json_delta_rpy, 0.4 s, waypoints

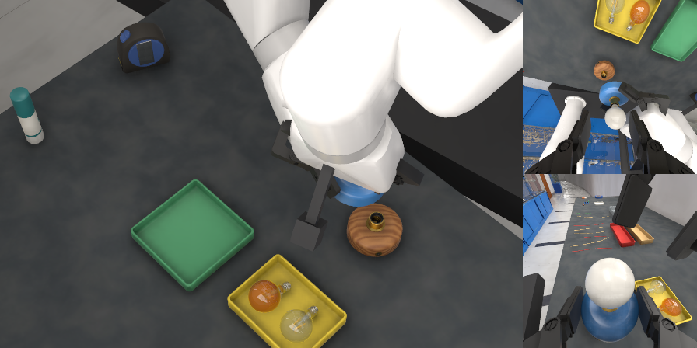R 380 152 144, 35 85 -38, 92 -38 0, 69. L 432 176 229, -37 -6 -93, 16 -99 0, 52. Camera 895 402 969, -45 -33 -83, -59 81 -1

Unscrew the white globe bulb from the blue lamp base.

{"right": {"position": {"x": 0.0, "y": 0.0, "z": 0.4}, "grip": 0.65}, "left": {"position": {"x": -39.2, "y": -17.0, "z": -31.1}, "rotation": {"roll": 0.0, "pitch": 0.1, "yaw": -0.8}, "grip": 0.54}}
